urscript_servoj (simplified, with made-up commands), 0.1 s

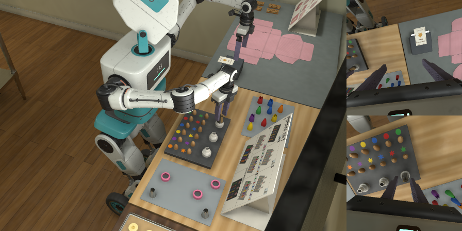R joints 103 -7 -102 73 -74 81 -80, 433 99 93, 0 0 -100, 38 93 0, 44. L joints -11 116 20 97 116 -94 15, 390 459 233, 0 0 -100, 0 100 0, 128. Torso joints 295. Base. Camera 698 -1017 1223, -30 64 -71, 90 44 2
right: servoj([1.7957, -0.1141, -1.7840, 1.2814, -1.2833, 1.4132, -1.4040])
right: rq_move(168)
left: servoj([-0.2004, 2.0202, 0.3468, 1.6880, 2.0233, -1.6333, 0.2555])
left: rq_move(0)
set_torso([0.295])
set_base([0.000, 0.000, 0.0000])

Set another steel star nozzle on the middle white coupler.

right: servoj([1.8433, -0.0209, -1.7664, 1.3467, -1.2555, 1.4440, -1.4186])
left: servoj([-0.2019, 2.0218, 0.3476, 1.6884, 2.0240, -1.6324, 0.2565])
set_base([0.000, 0.000, -0.0004])
